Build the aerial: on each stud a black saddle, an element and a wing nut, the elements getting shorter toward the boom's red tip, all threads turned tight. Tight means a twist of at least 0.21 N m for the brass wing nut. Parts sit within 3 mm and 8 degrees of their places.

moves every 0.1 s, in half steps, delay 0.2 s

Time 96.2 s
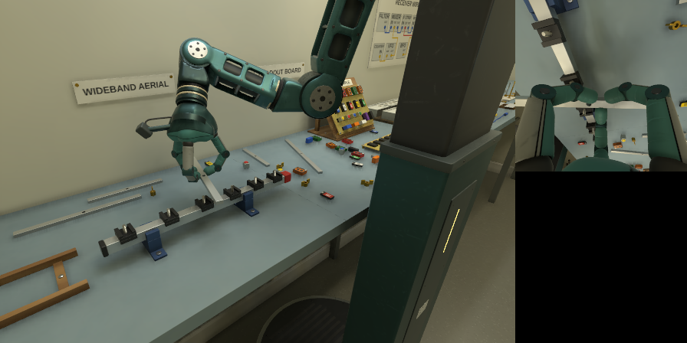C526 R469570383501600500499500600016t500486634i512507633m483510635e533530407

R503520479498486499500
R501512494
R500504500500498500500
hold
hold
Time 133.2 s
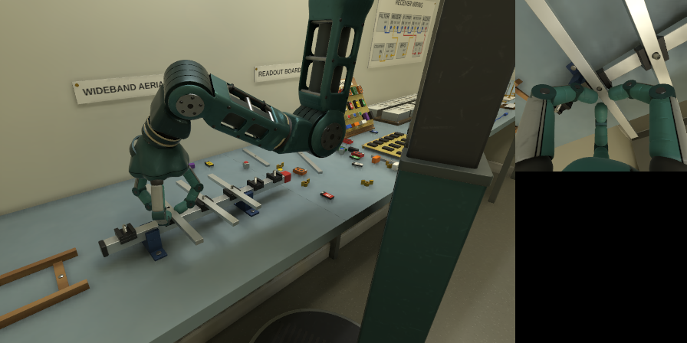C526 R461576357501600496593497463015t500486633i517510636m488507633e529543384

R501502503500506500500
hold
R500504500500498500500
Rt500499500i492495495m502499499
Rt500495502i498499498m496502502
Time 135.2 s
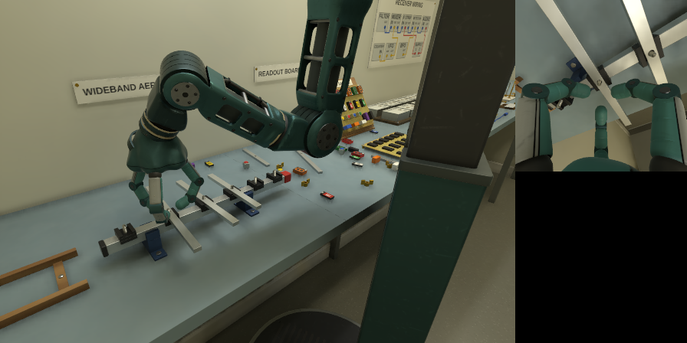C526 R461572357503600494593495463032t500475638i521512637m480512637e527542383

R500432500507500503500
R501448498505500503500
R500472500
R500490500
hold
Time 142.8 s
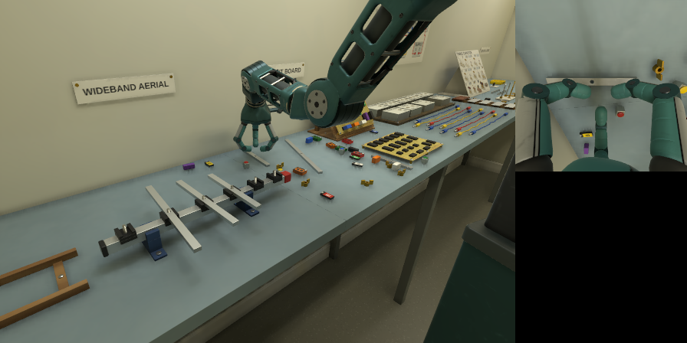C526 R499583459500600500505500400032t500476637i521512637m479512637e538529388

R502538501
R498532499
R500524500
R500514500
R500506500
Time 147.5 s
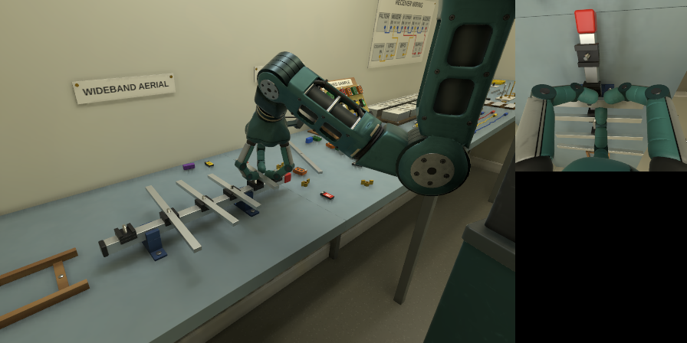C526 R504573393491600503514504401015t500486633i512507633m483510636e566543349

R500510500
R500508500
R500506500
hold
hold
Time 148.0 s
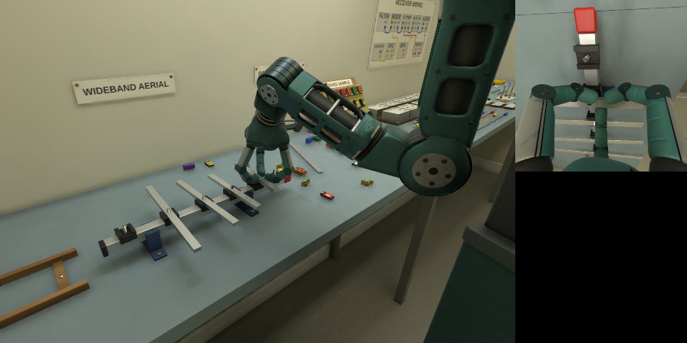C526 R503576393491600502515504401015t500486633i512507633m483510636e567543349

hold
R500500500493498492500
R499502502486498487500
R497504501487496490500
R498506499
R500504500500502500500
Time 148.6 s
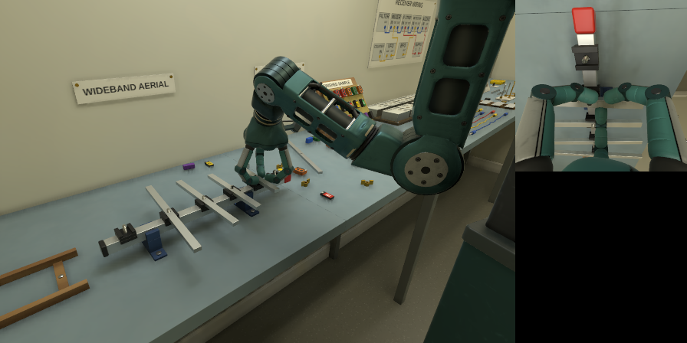C526 R504576393496600497516498401015t500486633i512507633m483510636e564543350

R502502501502506501500
R500502500
R500504500500498500500
Rt500499500i498499499m508495495
Rt500494502i504502502m502499498
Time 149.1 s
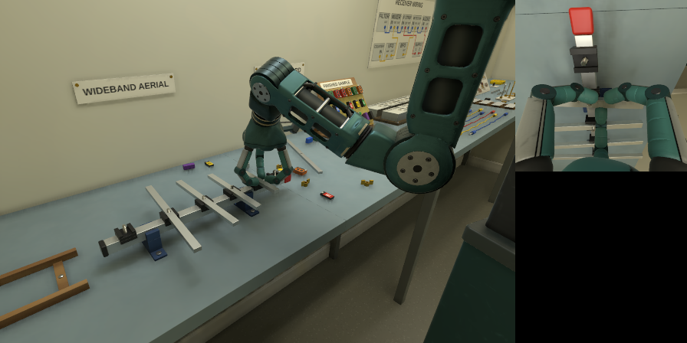C526 R504577393497600495515496401015t500486633i512507633m483510636e563543351

Rt500491504i508505504m498501501
Ri508505504m497502501
Rt500494502i507504502
Rt500495502i503501501
R500502500
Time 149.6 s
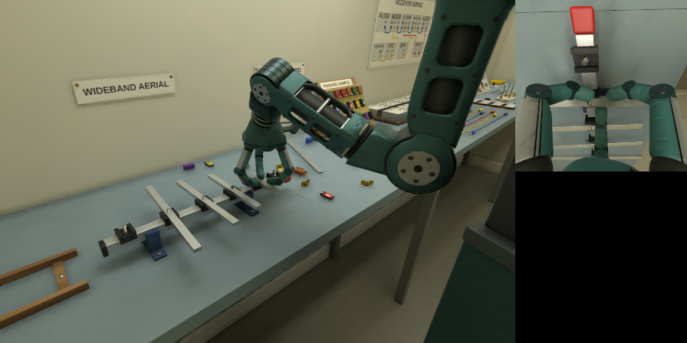C526 R504578393497600496516496401025t500480635i518510636m481511636e563543351

Rt500497503
hold
Rt500497503
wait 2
R500490500498500499500
R501476503t500496503
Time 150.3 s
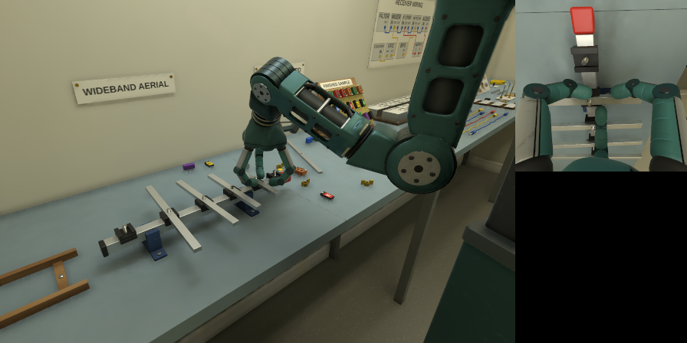C526 R504577393497600496516496401030t500477636i521512637m480512636e563543351

R507468519498504499500t500498501
R515468540500506500500t500501499
R525480565501510498500t500502498
R534492584502514496500
R538500595503516497500
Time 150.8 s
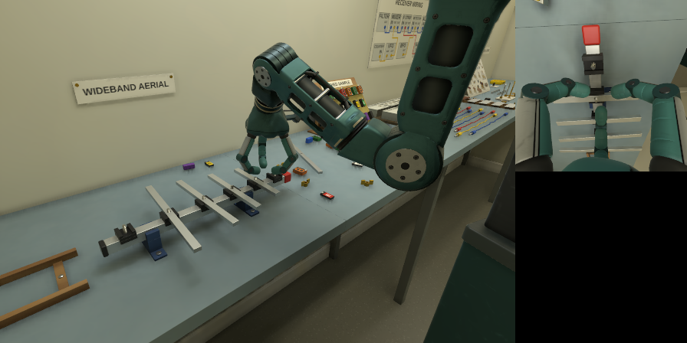C526 R506571398497600495513496401032t500474638i521512637m480512636e560543353

R539502597505514498500
R540508595506514496500
R539514593506514496500
R539518593505516498500
R537520592503516499500
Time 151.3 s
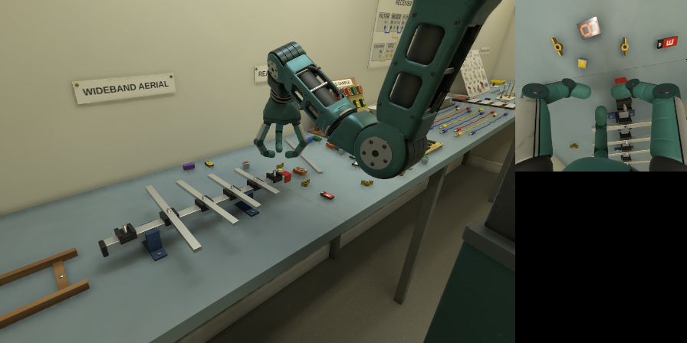C526 R516572423499600498500498400031t500475637i521512637m480512636e555542360

R536522594503514499500
R538522595503514499500
R539522593503516499500
R538520590502514501500
R533520581502512501500
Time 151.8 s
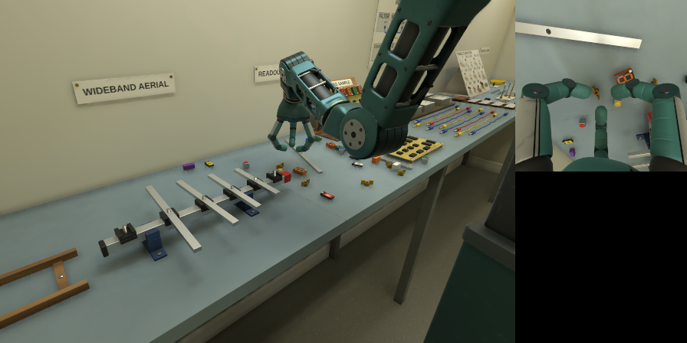C526 R526577447500600499486499401031t500475637i521512637m480512636e552539372

R528518568503510499500
R519514549503508499500
R510510531501506498500
R505504513500504500500
R500500504
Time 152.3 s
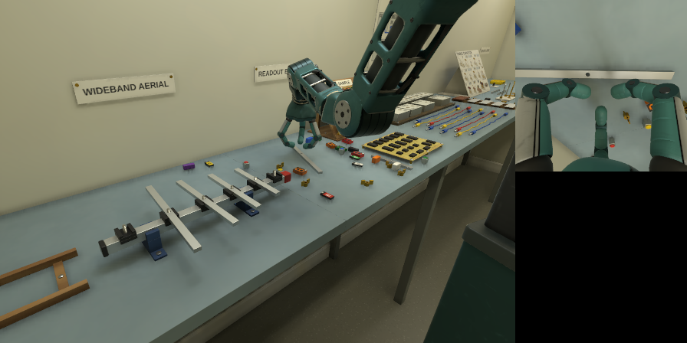C526 R533582465500600499477499403031t500475637i521512637m480512636e551534386

hold
hold
R513504501
R524508505
R526516505
R520522505
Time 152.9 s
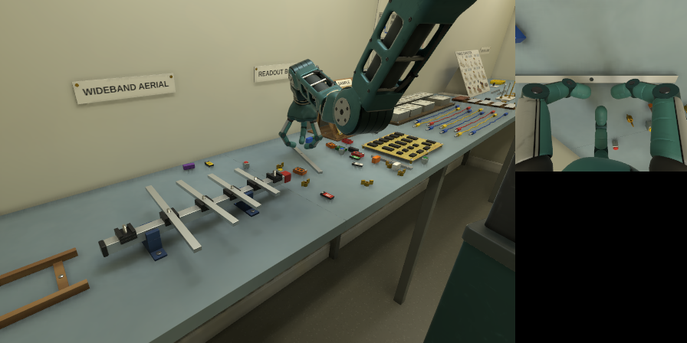C526 R535583466500600500476500403031t500475637i521512637m480512636e551533387

R510532502
R504538502
R500532500
R500522500
R500514500
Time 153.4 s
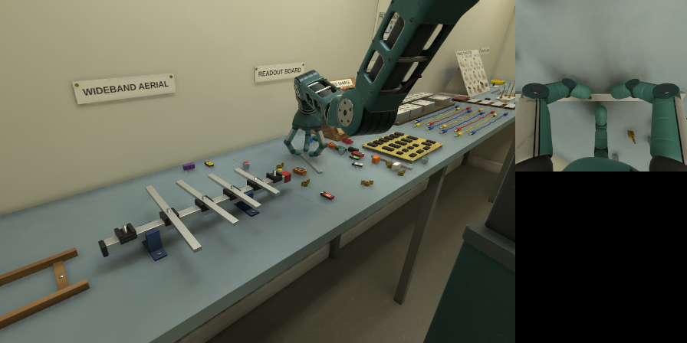C526 R538590467500600499476499403031t500475637i521512637m480512636e553534387

R500508500
Rm499501500
Ri501500500
Rt500503500i498499500m502499500
Rt500508500i493496500m508496500
Rt500501499i498499499m502499499
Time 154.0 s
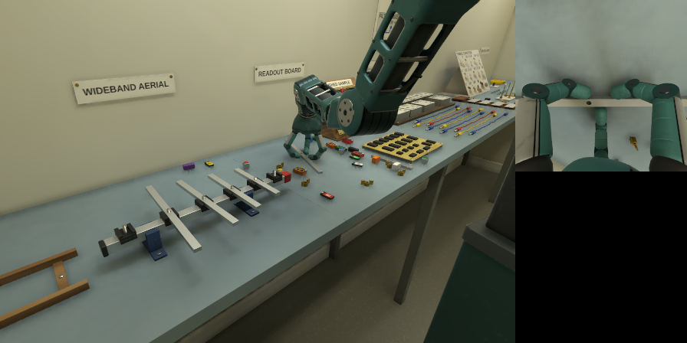C526 R538593467500600500476500403031t500476636i521512636m479512636e553534387

Rt500504498i494496497m506497497
Rt500506496i491495494m509495494
Rt500508496i490494493m510494493
Rt500505497
R500494500
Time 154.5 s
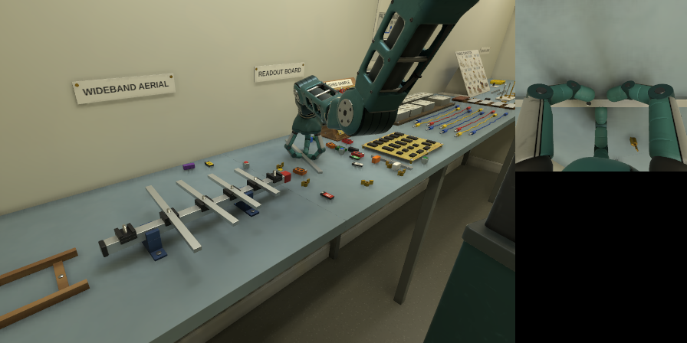C526 R538593467500600500476500403020t500481635i516509635m484509635e553534387

R500486500i493496495
R500474500
R500466500
R500458500
R500456500
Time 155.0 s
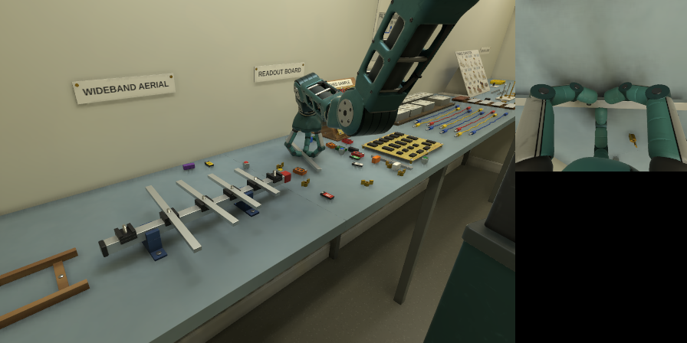C526 R538590467500600499476499403016t500485633i512507633m483510635e553534387

R500470500
hold
hold
hold
R492490490
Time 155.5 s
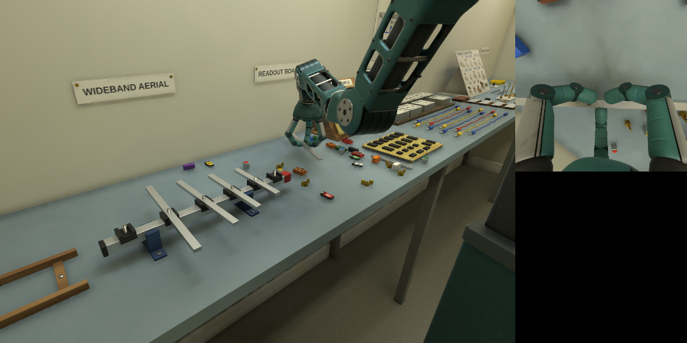C526 R538583467500600500476500403016t500485633i512507633m483510635e553534387

R480482476500498500500
R466476455500494500500
R454474437500492500500
R445472424500492500500
R438470414500490500500
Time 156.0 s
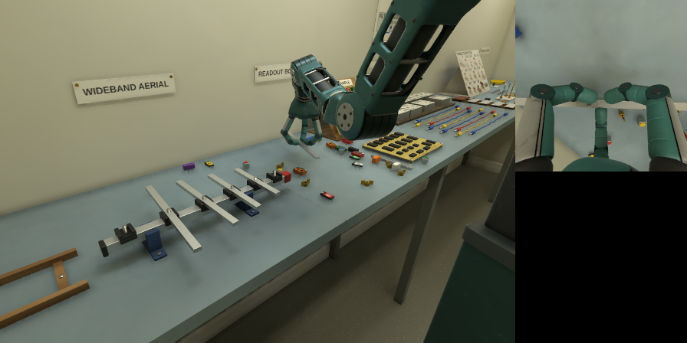C526 R533579460500600500478500402016t500485633i512507633m483510635e552535384

R435470412500490500500
R435472412500490500500
R434480410498490499500
R432488409497490501500
R431494406497490501500
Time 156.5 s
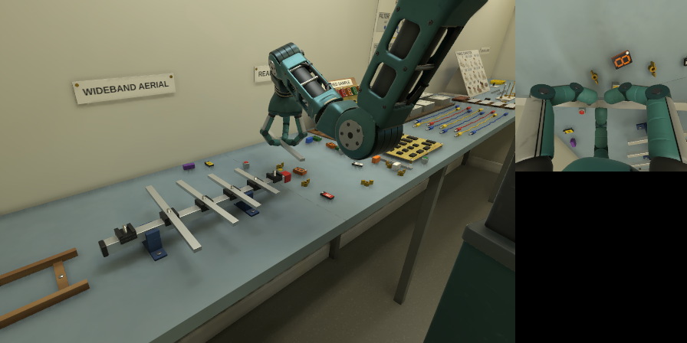C526 R517571438500600501487501401016t500485633i512507633m483510635e550539372

R432498409498488499500
R433500407498488499500
R432500409499490502500
R432498409499490502500
R432500409497490501500
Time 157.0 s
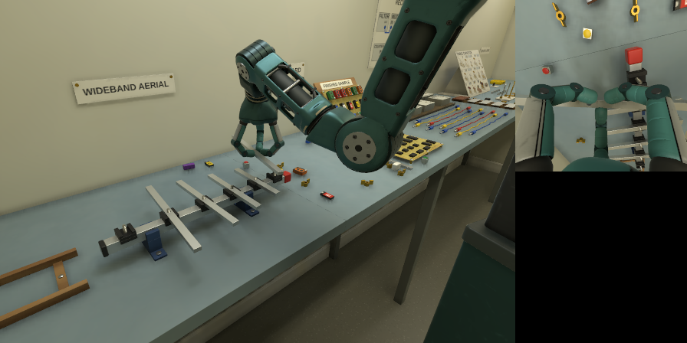C526 R499570414501600500496501400016t500485633i512507633m483510635e547540363

R432500409497490501500
R432500409500488500500
R432498409500488500500
R432498409497490501500
R435498408497490501500
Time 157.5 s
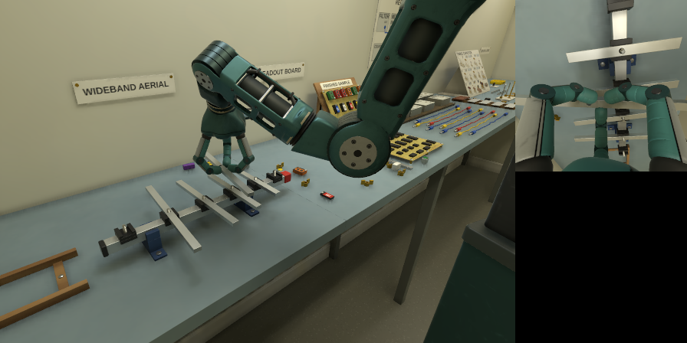C526 R482570391501600501506501400016t500485633i512507633m483510635e541539357

R433500407499490502500
R432498409500490500500
R432498409500490500500
R432498409500488500500
R436500411502488501500
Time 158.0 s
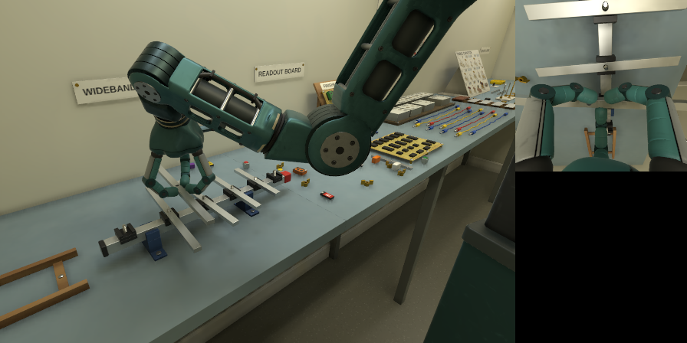C526 R466570369501600501514501401016t500485633i512507633m483510635e530536351

R445506424502490501500
R457512440499494502500
R473518463497496501500
R487518481
R496512494
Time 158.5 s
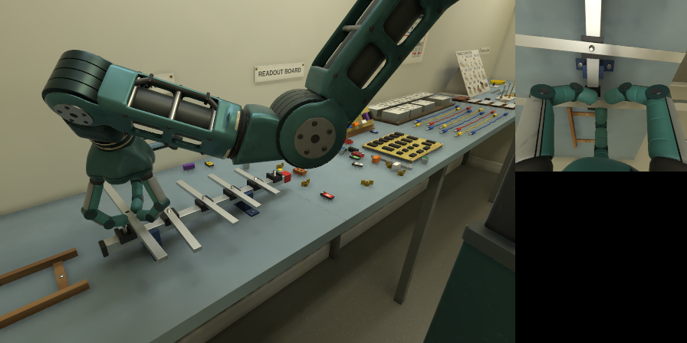C526 R450572349501600502523502403016t500485633i512507633m483510635e517528342

hold
hold
hold
R499500502502500501500
R498502504
R501506503
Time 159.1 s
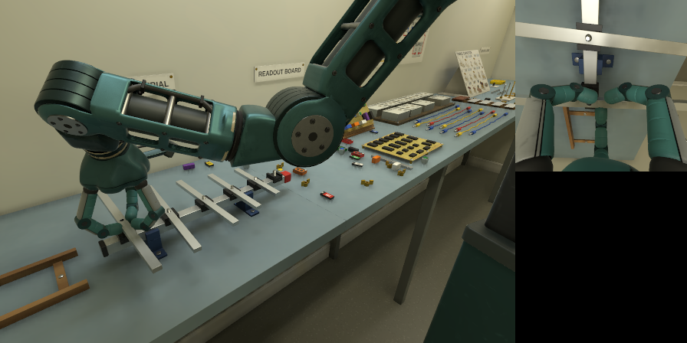C526 R448574346501600501523501403016t500485633i512507633m483510635e516527341

R501508503
R500508500
R500504500
hold
hold
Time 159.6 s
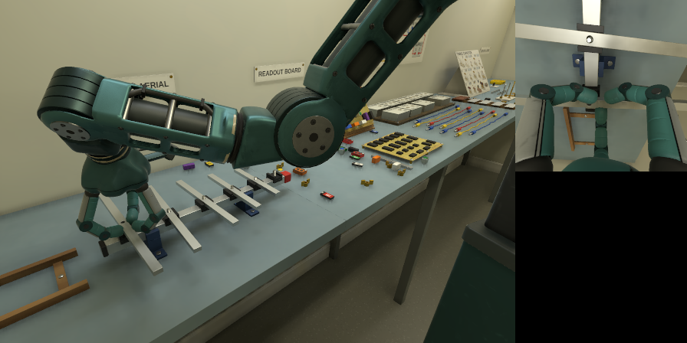C526 R448576347500600502523502403016t500485633i512507633m483510635e516528341

R500502500494500495500
R500504500488500488500
R499504502489498490500
R497504501
R500504500500502500500
R502500501500506500500
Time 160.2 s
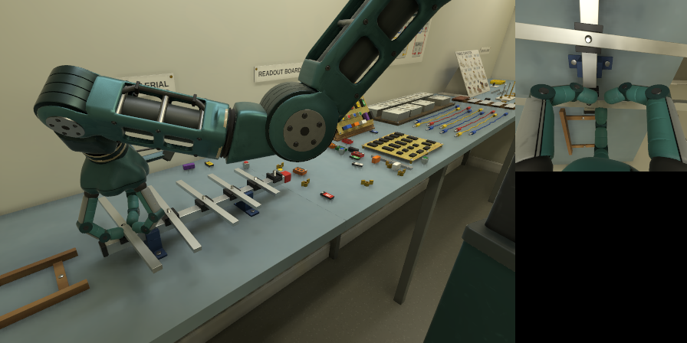C526 R448577346506600496524495403016t500485633i512507633m483510635e514526342

R502502501t500502499
R500504500500498500500
Rt500499500i498499498m508495495
Rt500495503i504502502m502499499
Rt500492504i508504504m498501501
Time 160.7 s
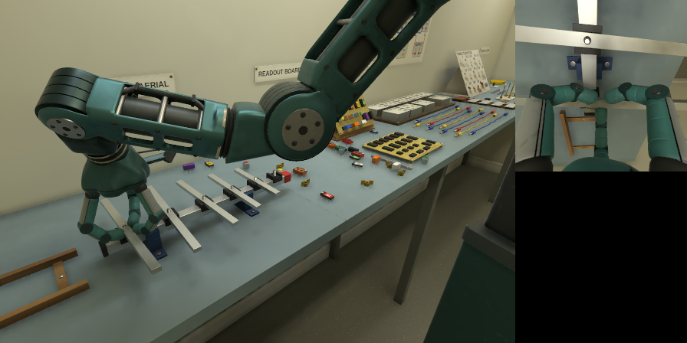C526 R448578346506600496522495403015t500485633i512507633m483510635e514526342

Rt500492503i508505503m497502501
Ri506504502m496502501
Rt500496502i502501501m497502501
Rt500497502m497502501
Rt500497502
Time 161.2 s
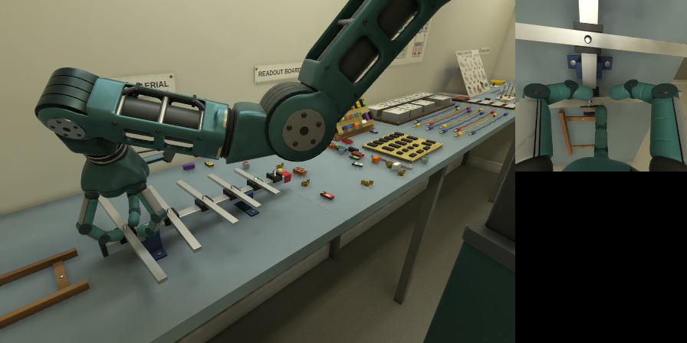C526 R448577346506600496523495403028t500478635i520512636m481511636e514526342

hold
hold
Rt500498502
Rm500500501
hold
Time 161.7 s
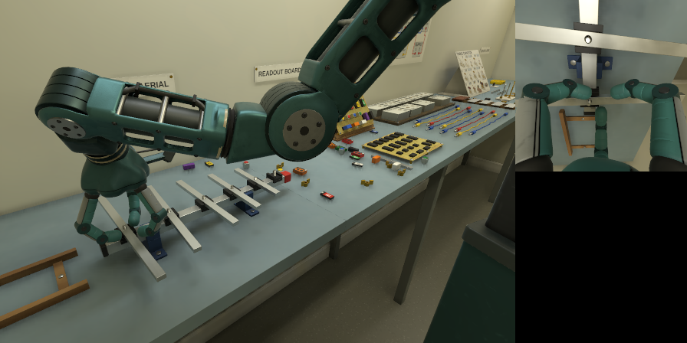C526 R448577346506600496523495403031t500476636i520512637m479512636e514526342

R500502500t500498502
R500490500
R503478503t500497502i501501500
R517468515t500499500
R539470529t500501499
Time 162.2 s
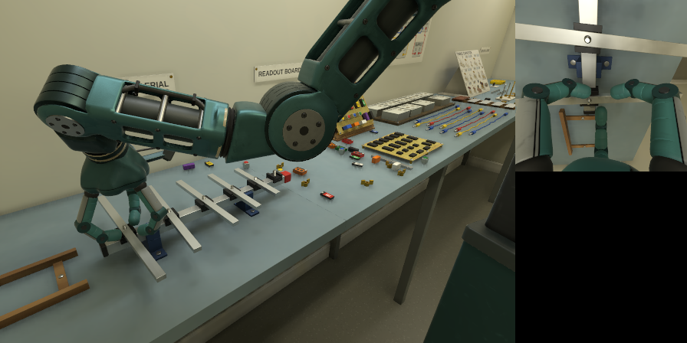C526 R449577346506600496523495403032t500475637i520512637m479512637e514526342

R564480547
R582492560501500503500m500500499
R591498566505500504500
R592500567505500504500
R591500566505500504500
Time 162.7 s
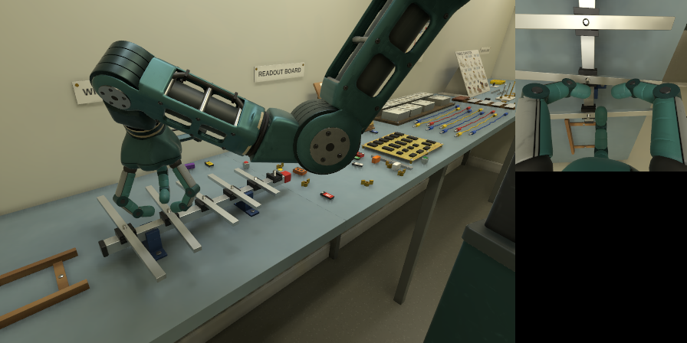C526 R463571357504600496523496403032t500475637i521512637m479512637e524533346

R591502566505500504500
R591502566505500504500
R591500566502502501500
R591500566500512500500
R590500568501524498500
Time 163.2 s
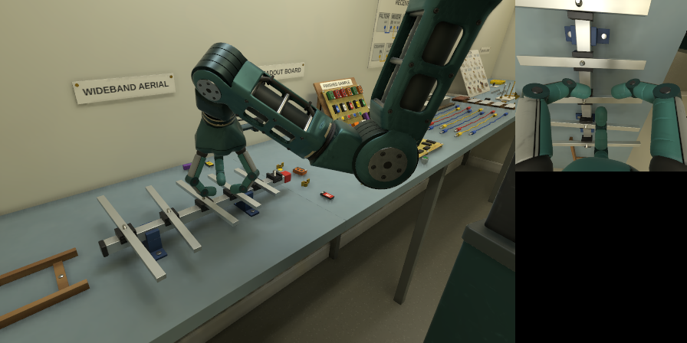C526 R486571374499600500523500403032t500475637i521512637m479512636e548541351

R590502568501538498500
R590500568501548498500
R591500566501552498500
R589500565503552499500
R590502568503552499500
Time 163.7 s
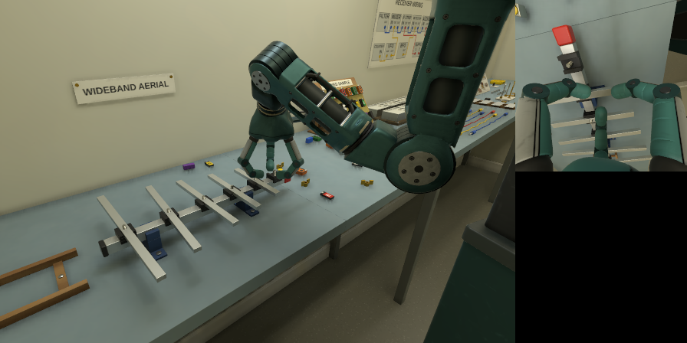C526 R510571391500600499494499400032t500475637i521512637m479512636e562543351

R590502568501552498500
R590506568501552498500
R590510568501554498500
R589512570501554498500
R589512570501552498500
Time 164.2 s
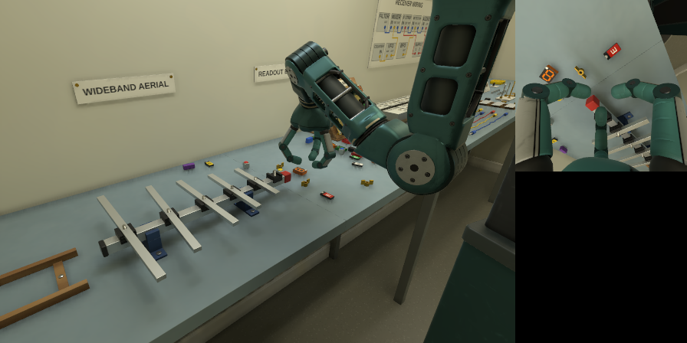C526 R534571408499600499450499413032t500475637i521512637m479512636e565543349

R589514570502550496500
R591514571502552496500
R590514568501552498500
R592514569501552498500
R589514570501552498500
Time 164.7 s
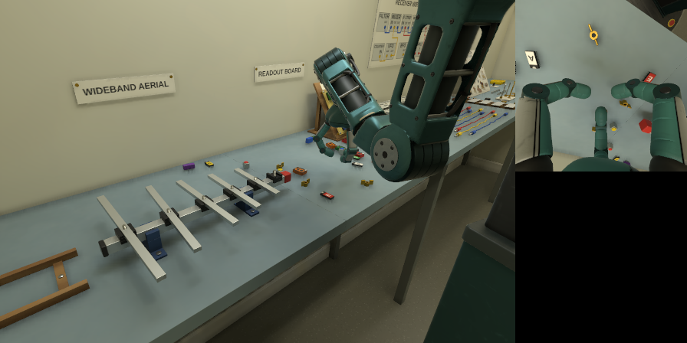C526 R557575425500600499416499445032t500475637i521512637m479512636e562542357

R589512570501552498500
R591512571501552498500
R592512569501552498500
R590512568501552498500
R586512566501550498500
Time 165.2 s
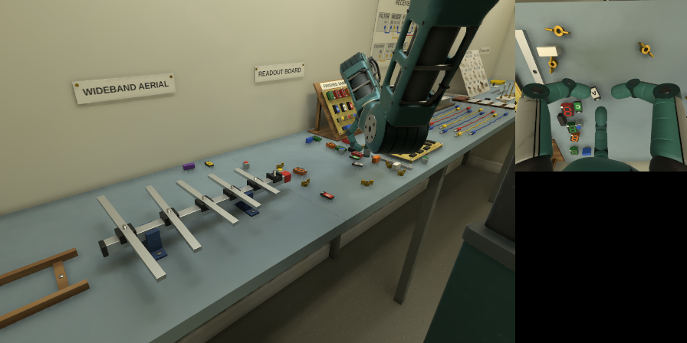C526 R581579443499600499401499488032t500475637i521512637m479512636e563539376

R579512559501544498500
R566510548501538498500
R548508535501528498500
R531506523503518499500
R513504510
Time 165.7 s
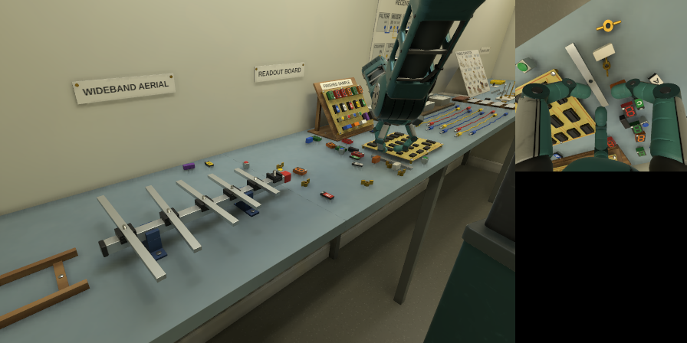C526 R601582458499600499404500528032t500475637i521512637m479512636e572529397

R504502502501502498500
hold
hold
R498514499
R496528498
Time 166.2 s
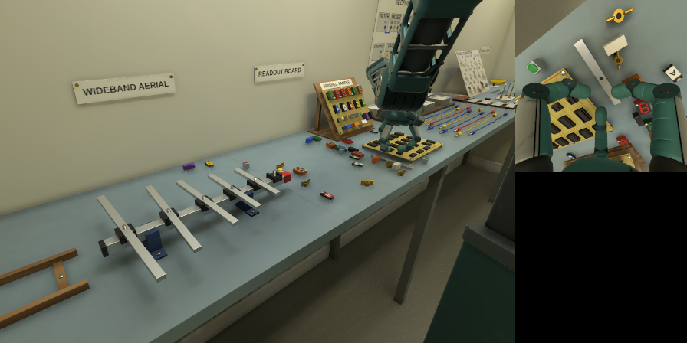C526 R604583460500600500406500534032t500475637i521512637m479512636e574525401

R497538497
R499538497
R500532500
R499522502
R500512500
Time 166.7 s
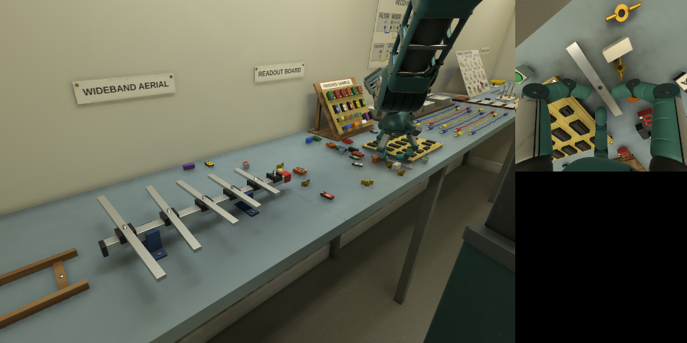C526 R603590459500600500406500533032t500475637i521512637m479512636e574526401

R500508500
hold
hold
hold
Rt500505500i495497500m505497500
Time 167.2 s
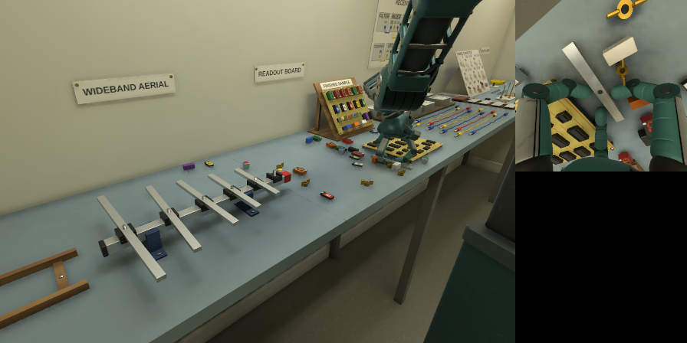C526 R604593459500600500406500533032t500476636i521512636m479512636e574525401

Rt500511500i491495500m509495500
Rt500501499i497499499m503499499
Rt500503497i494496496m506497496
Rt500505495i490494492m509495492
Rt500507496
R500496500
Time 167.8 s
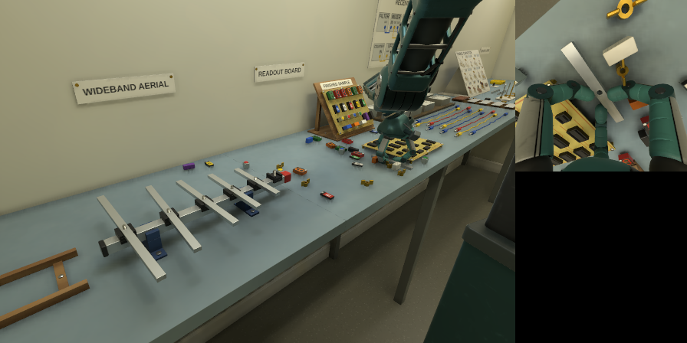C526 R603593459500600500406500533019t500482634i516509635m485509635e574525401

R500490500m507496496
R500480500
R500470500t500502499m505497497
R500464500
R500456500
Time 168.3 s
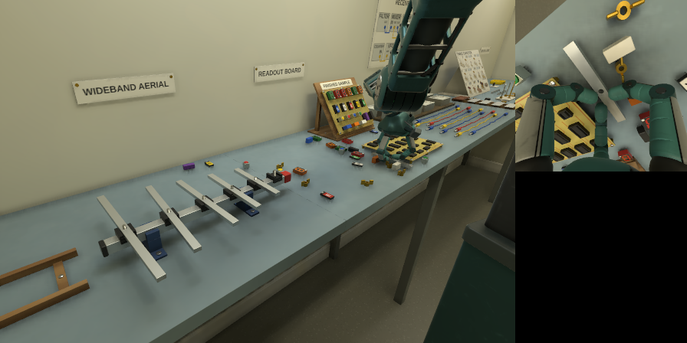C526 R604590459500600500406500533015t500486632i517510636m488507633e574525401

R500462500
R500480500
hold
hold
R491490505505506498500
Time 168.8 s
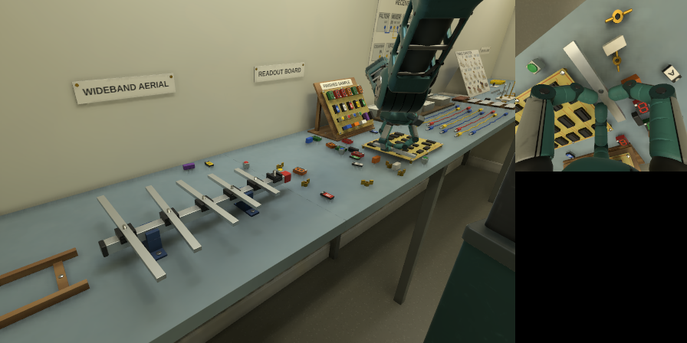C526 R604582459500600500406500533015t500486633i517510636m488507633e574526401

R483478514514516498500
R469474525526530497500
R461476532534540498500
R451474539543548502500
R447474544549552509500
R444474545549552518500
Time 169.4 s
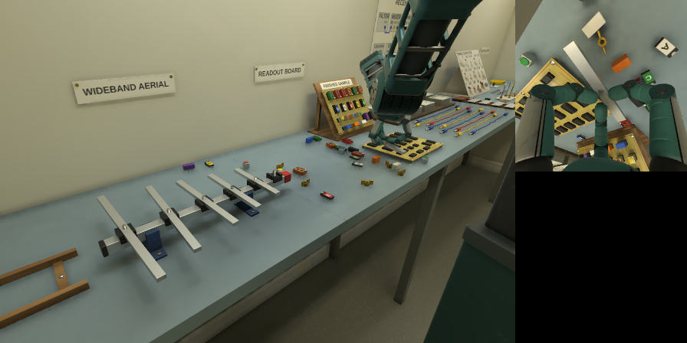C526 R598578464504599516414495550015t500486633i517510636m488507633e571527399

R443476542548552525500
R442480535543552531500
R439484527538552537500
R438486520531552543500
R436490510524554549500
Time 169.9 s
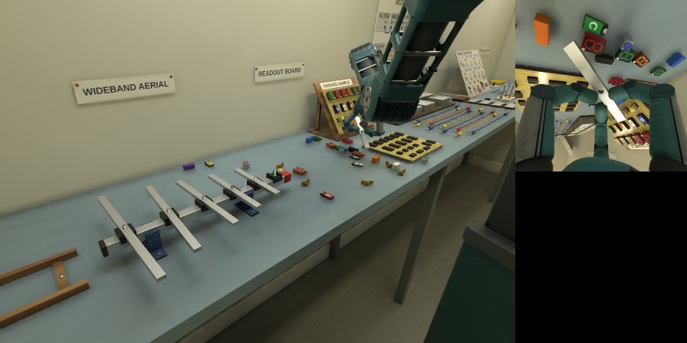C526 R583571476506585553448457574015t500486633i517510636m488507633e567530395

R436492499516554551500
R434496489509554553500
R432496480502552554500
R429496472494550555500
R429496458486550555500
